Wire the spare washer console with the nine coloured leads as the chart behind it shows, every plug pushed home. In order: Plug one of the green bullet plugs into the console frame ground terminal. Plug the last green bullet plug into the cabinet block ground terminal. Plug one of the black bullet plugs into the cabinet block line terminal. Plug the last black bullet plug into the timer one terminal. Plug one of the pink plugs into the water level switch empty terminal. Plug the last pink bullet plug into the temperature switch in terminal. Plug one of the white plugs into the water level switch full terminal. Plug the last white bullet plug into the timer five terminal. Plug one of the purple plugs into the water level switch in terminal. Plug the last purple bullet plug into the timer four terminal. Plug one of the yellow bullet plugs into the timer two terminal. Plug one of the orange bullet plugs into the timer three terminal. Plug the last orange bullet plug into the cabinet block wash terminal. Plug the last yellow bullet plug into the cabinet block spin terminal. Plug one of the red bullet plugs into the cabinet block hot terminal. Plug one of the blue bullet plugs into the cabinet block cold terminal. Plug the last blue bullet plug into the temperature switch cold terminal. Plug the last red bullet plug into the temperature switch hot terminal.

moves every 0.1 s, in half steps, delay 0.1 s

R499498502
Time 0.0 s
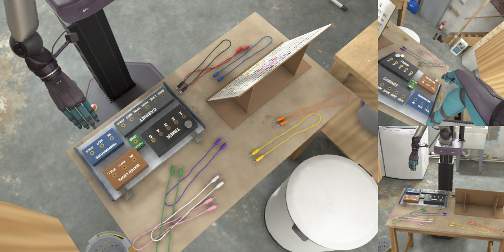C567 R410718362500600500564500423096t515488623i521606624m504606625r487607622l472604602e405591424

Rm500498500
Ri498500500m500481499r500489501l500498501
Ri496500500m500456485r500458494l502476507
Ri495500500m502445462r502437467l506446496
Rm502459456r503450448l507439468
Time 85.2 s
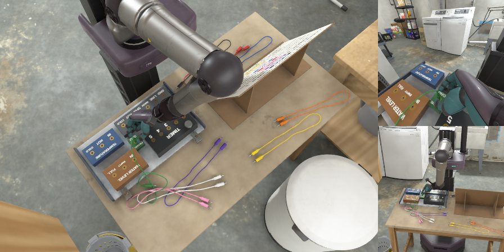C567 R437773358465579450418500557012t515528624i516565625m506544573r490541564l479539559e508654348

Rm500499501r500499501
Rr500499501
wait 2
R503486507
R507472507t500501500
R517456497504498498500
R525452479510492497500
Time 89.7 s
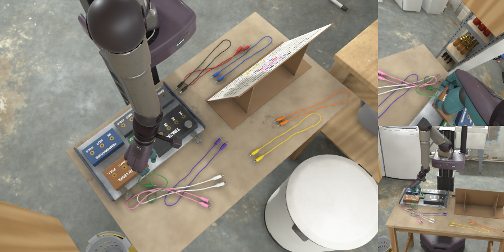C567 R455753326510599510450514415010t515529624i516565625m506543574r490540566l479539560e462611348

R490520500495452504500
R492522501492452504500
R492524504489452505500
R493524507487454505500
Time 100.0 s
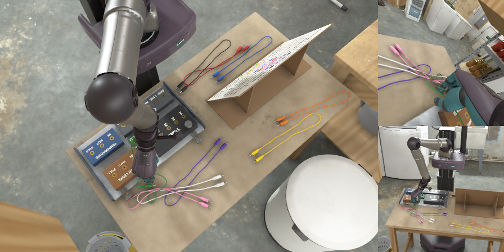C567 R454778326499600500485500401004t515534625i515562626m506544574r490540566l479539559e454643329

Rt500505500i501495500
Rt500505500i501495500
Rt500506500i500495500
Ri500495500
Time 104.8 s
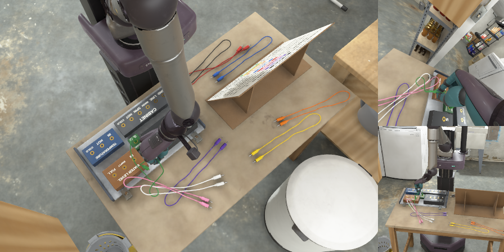C567 R464744328499600500409499459000t514545624i519553626m506545563r489543556l478542551e476606357

R528500522500550500500t503514495
R529502521500550500500
R529502521500550500500
R531502522500550500500
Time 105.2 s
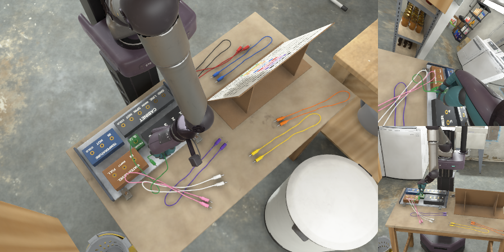C567 R469744332499600500401499487000t514545624i519553626m506545563r489543556l478542551e476608355

R531500522500550500500
R530500524501550498500
R530502524501550498500
R531504522501550498500
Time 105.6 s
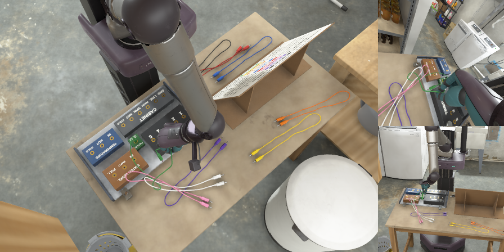C567 R474744336499600500401499516000t513545624i519553626m506545563r489543556l478542551e477611352

R531506522500550500500
R531512522500550500500
R529520521500550500500e479534463
R523530519501550498500e460546449
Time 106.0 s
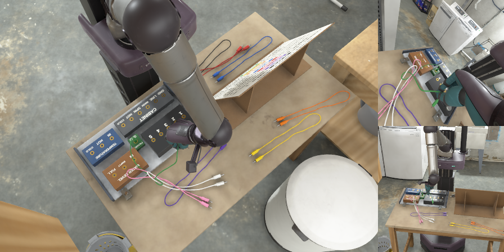C567 R480746339499600500410499544000t513545624i519553626m506545563r489543556l478542551e477613350

R518540513501548498500e445558439
R509554509501544498500e445570436
R500568503500538500500e446580437
R489580492500524500500e460584445
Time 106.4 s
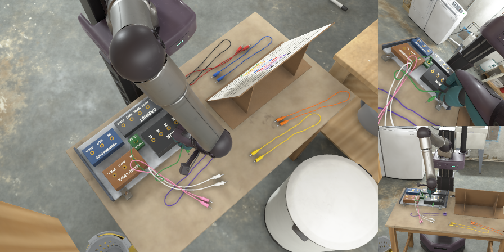C567 R483753341500600501425499567000t513545624i519553626m506545563r489543556l478542551e470622341

R478586482e475580455
R463582469e483570466
R451576458498502499500e481562472
R443568452e477556477
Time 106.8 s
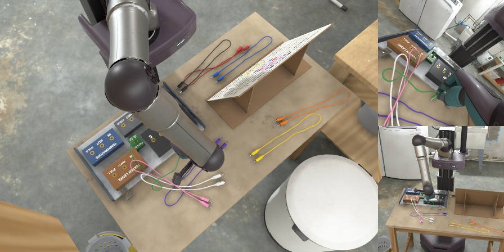C567 R479767337499600501431499572000t513545624i519553626m506545563r489543556l478542551e464636332

R439562447
R441556448
R444550451
R455540460
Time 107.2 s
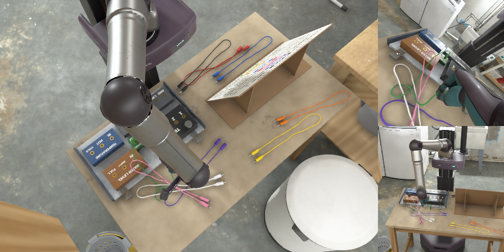C567 R469778329500600501431499573000t513545624i519553626m506545563r489543556l478542551e460645328

R465530470
R477516484
hold
hold
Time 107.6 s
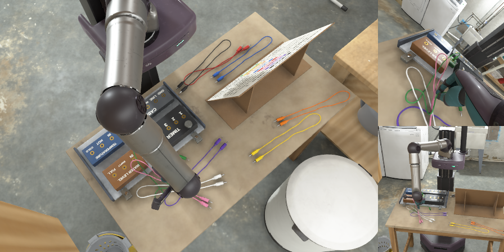C567 R464783324500600501431499573000t513545624i519553626m506545563r489543556l478542551e457651327

R499500502
hold
hold
hold
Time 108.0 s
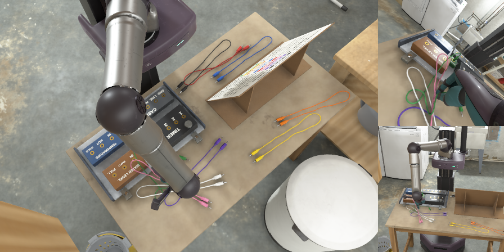C567 R464783324500600500431500573000t513545624i519553626m506545563r489543556l478542551e456651327

hold
hold
hold
hold
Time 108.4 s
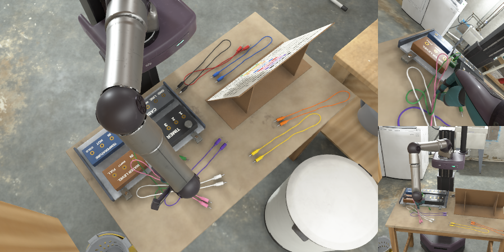C567 R464783324500600500431500573000t513545624i519553626m506545563r489543556l478542551e456651327

hold
hold
hold
hold
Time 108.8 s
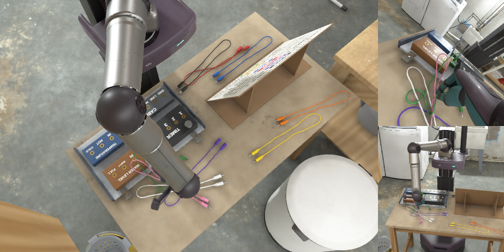C567 R464783324500600500431500573000t513545624i519553626m506545563r489543556l478542551e456651327

hold
hold
R509496494500488500500
R516492487500476500500
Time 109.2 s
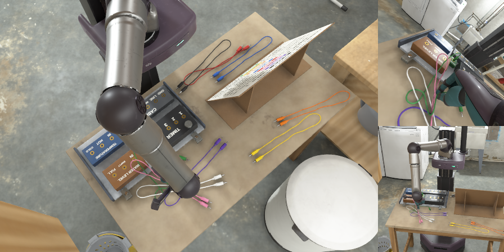C567 R464783324500600500431500573000t513545624i519553626m506545563r489543556l478542551e456651327

R527490482500464500500
R530490482500456500500
R532490483500452500500
R532490486500452500500
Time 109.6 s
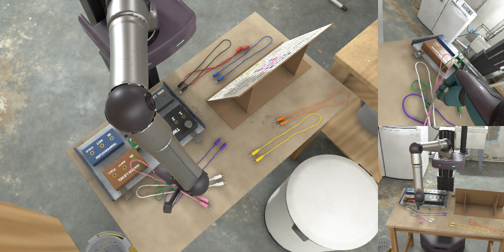C567 R468781321500600501418500557000t513545624i519553626m506545563r489543556l478542551e461650327

R531492488500452500500
R530494489500452500500
R527494492500452500500e548488515
R529496494500452500500e550488516
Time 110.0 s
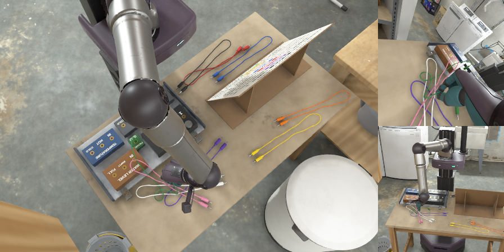C567 R473780318500600501405499531000t513545624i519553626m506545563r489543556l478542551e468649329

R530496496500452500500e546488515
R530496496498452499500
R530498499498450499500
R530498499500450500500
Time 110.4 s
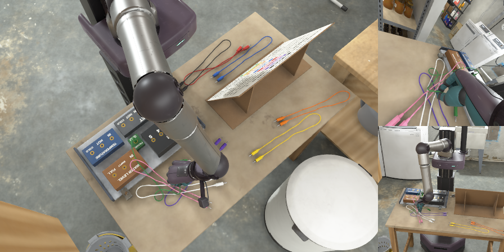C567 R478780317500600501400500504000t513545624i519553626m506545563r489543556l478542551e476647331

R529498501500452500500
R530498502500452500500
R531498505500452500500
R533500506498452499500
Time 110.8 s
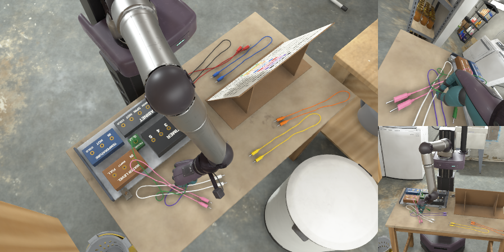C567 R483780317500600501403500475000t513545624i519553626m506545563r489543556l478542551e482645334

R535500510498452499500
R535500513498452499500
R534498514499456502500
R532498513500462500500
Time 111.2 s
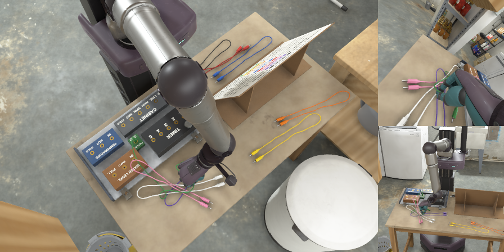C567 R489780318500600500414500449000t513545624i519553626m506545563r489543556l478542551e488644338

R523498509500476500500
hold
hold
hold
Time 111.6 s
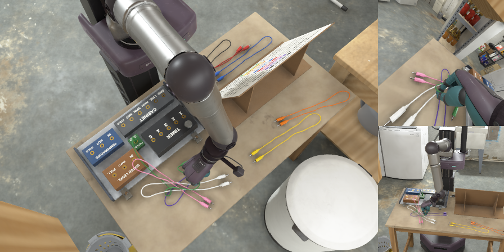C567 R493780320499600500422500438000t513545624i519553626m506545563r489543556l478542551e492643340

hold
hold
hold
R496500499
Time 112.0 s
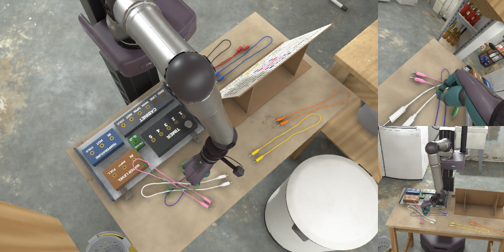C567 R493780320499600500422500438000t513545624i519553626m506545563r489543556l478542551e492643340

hold
hold
hold
R499498502
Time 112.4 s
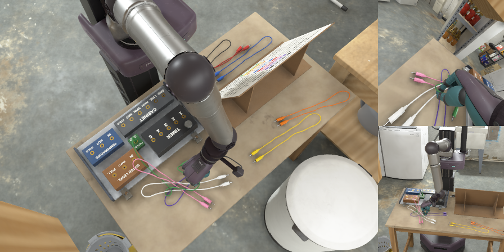C567 R493780320499600500422500438000t513545624i519553626m506545563r489543556l478542551e492643340

hold
hold
R497506500
R496516499
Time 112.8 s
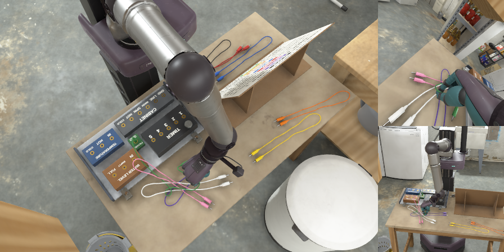C567 R493780320499600500422500438000t513545624i519553626m506545563r489543556l478542551e492643340

R496520499
R497518500
R497512500t503506497i499491496m500499503r500499502l500499501
Rt502493500i498502499m500498507r500498506l501499503
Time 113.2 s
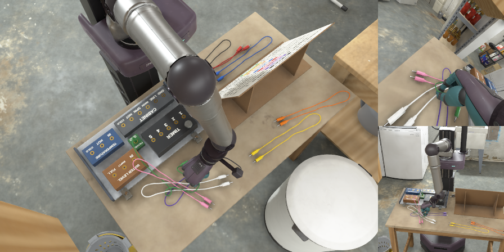C567 R493783320499600500422500438000t513545624i519553626m506545563r490543556l478542551e492645339

Rt502485500i497511499m500499507r500498509l501497506
Rt502486500i498512500m500500506l501498507
R499498502m500500502r500500504
Rm500500502r500500502l500500502
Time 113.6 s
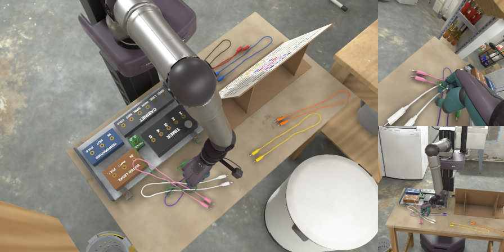C567 R493783320499600500422500438007t515531624i516562625m506544571r490540564l479539558e493646339

Rm500500502l500500501
R499496502
R499488502m500500502
R497474500
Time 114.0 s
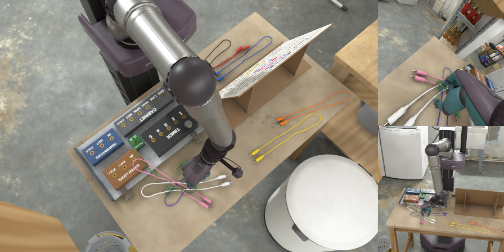C567 R493783320499600500422500438010t515529624i515565625m506544573r490540566l478539559e493646339

R497450500
R497432500
R500422500
R499426502
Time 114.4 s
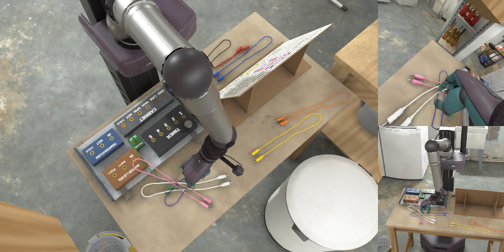C567 R493775320500600500422500438011t515529624i515565625m506543574r490540566l478539559e491640340

R499448502
R497472500
R497490500
hold
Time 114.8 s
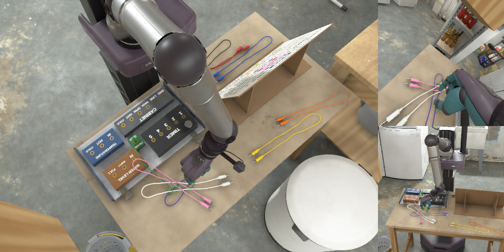C567 R493767320500600500422500438011t515529624i515565625m506543574r490540566l478539559e488631343

hold
hold
hold
R495510507
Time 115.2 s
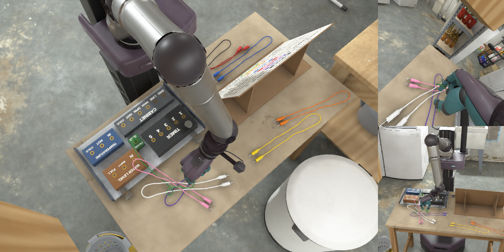C567 R493767320499600500422500438011t515529624i515565625m506543574r490540566l478539559e488631343

R495524511
R492538519
R492548521
R492554521
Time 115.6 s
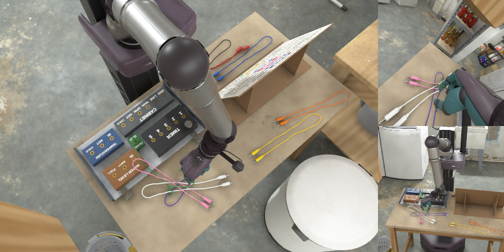C567 R492771321499600500422500438011t515529624i515565625m506543574r490540566l478539559e489634342

R493556520
R495548514
R497536508t501493500i500506500
R498522503t501485500i500514500
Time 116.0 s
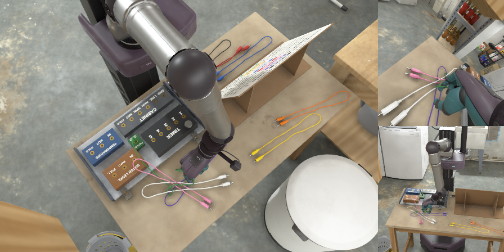C567 R491780324499600500422500438011t515529624i515565625m506543574r490540566l478539559e493642341

Rt500487500
hold
hold
hold
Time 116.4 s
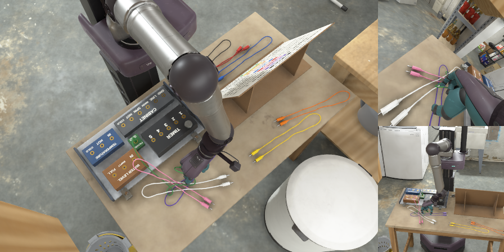C567 R491782324499600500422500438031t515515624i515579625m506544574r490540566l478539559e494644340

R497498500
R492494494
R487490491
R482480487
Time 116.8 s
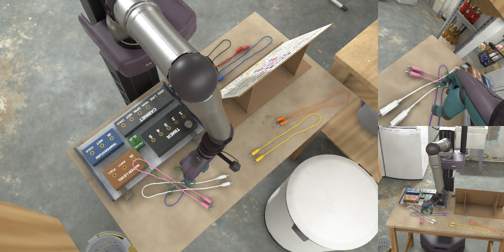C567 R491781324499600500422500438032t515514624i515579625m506544574r490540566l478539559e493644340

R479474488
R484478491
hold
hold
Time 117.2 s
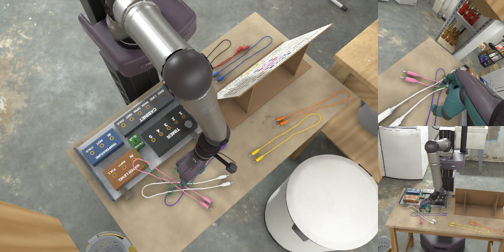C567 R488778322499600500422500438032t515514624i515579625m506544574r490540566l478539559e491641340

hold
hold
R492488497t500506500i500495500
R486476492
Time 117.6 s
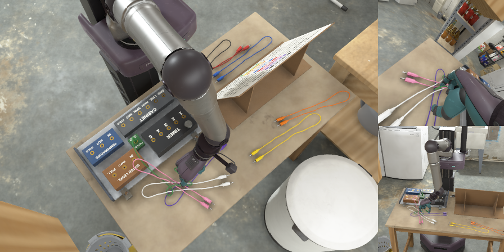C567 R488778322499600500422500438032t515515624i515579625m506544574r490540566l478539559e491640340

R479458488i500495500
R476444485t500504500i500495500
R477432484
R477426484t500503500i500497500
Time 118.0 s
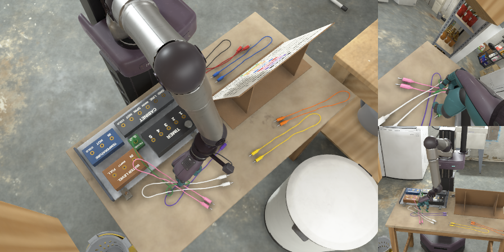C567 R485771320500600500422500438022t515521624i515572625m506544574r490540566l478539559e487635341

R480434486i500497500
R484446491t501507499i501492498m500500498r500500498l501501498
R489466495t500501500i500497500m499500500r501500500l501500500
Ri499502500m500500501r500500501
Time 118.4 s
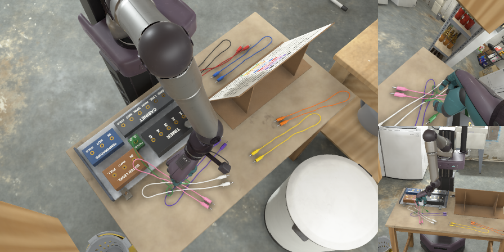C567 R482760317500600500422500438014t515526624i516566625m506544573r490540565l479539558e482624344

hold
hold
hold
hold
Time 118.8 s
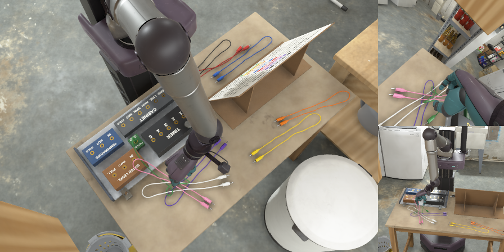C567 R482759317499600500422500438018t515524624i515570625m507544574r490540566l479539559e481623344

hold
hold
R499486502t500504500i500496500
R499472502498500499500
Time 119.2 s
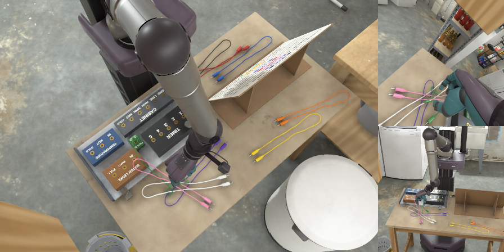C567 R482759317499600500422500438018t515524624i515570625m507544574r490540566l479539559e481623344

R497468505498506489500t500504500i500496500
R495474507495514479500t500503499i501497499m500500499r500500499
R493486507493522468500t500501500i500499500m499500500r501500500
R493492507494526464500t500503499i500496499m500500499r500500499
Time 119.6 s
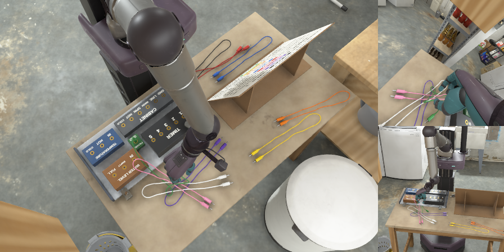C567 R482755317507600498419504442010t515529624i516565625m507543574r490540566l479539559e478618346

R491498509495530462500t501508498i501492498m500500497r500500497l500500498
R491500509495530462500t500498501i500502501m500500501r499500500l500500501
R491502509496530460500t500501500i500499500m500500501l500501500
R490502510498530462500t499496501i499504501m500500502r500500502l500500501
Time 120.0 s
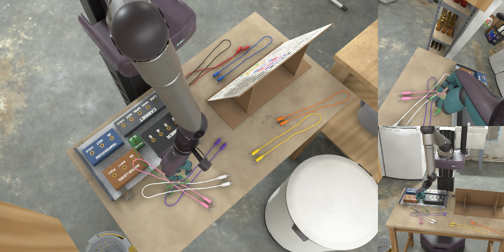C567 R482754318527596492413521455006t516532623i516562625m506543573r490540565l479539559e472615347

R492504511501530461500
R492504511502530462500
R493504510502530462500
R493504510504532463500t500499501
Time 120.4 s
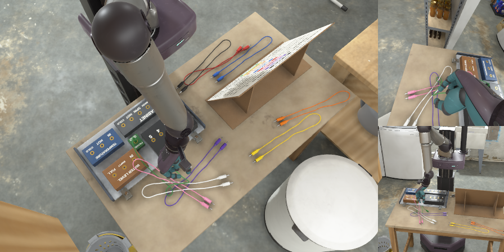C567 R481755320546588485413540471009t515530624i515564625m506543574r490540566l479539559e464613346

R495506511507532463500
R494506513508532464500
R495506511508530464500
R495504511511530464500
